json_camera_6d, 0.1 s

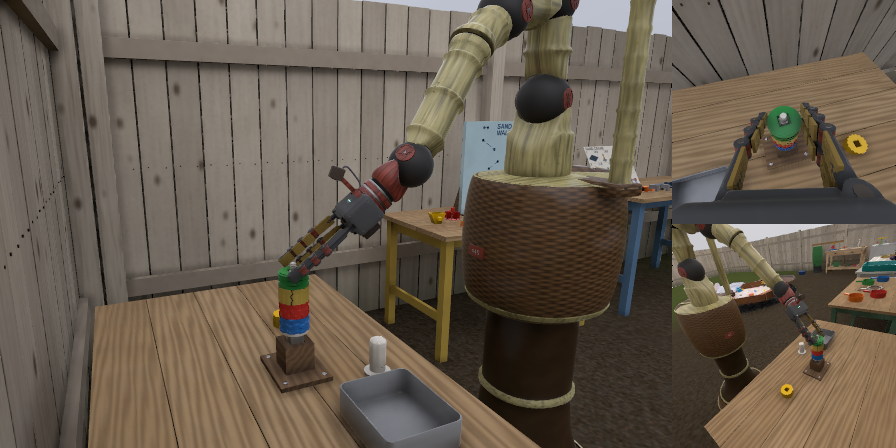R -71 77 864, -75 66 -1, -21 -22 95, 53. Camera 474, 0 -97 -22
{"arm": {"position": [-0.071, 0.077, 0.864], "rotation": [-0.630, -0.714, -0.306, -0.211, -0.222, 0.952], "gripper": 0.053}}

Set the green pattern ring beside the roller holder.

{"arm": {"position": [-0.071, 0.073, 0.863], "rotation": [-0.630, -0.714, -0.305, -0.212, -0.220, 0.952], "gripper": 0.043}}
